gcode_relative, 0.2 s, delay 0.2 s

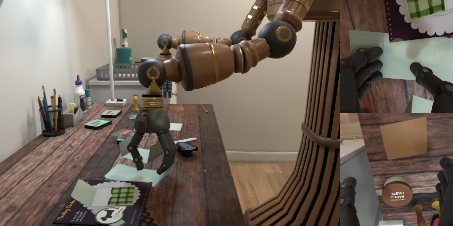R 579 -237 77, 0 0 -100, 0 100 0, 126, tips 0 -75 145, 23 74 147, 0 74 147, -23 74 147. L 560 501 31, 1 21 -98, 97 -22 -4, 44, tips 0 31 145, 23 -30 147, 0 -30 147, -23 -30 147. Camera 460 1235 372, 7 -96 -26, -100 -7 -1

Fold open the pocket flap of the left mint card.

T2 G91 G1 X-4.5 Y0.4 Z-8.5 A0.0 B0.0 C0.0 S43.5
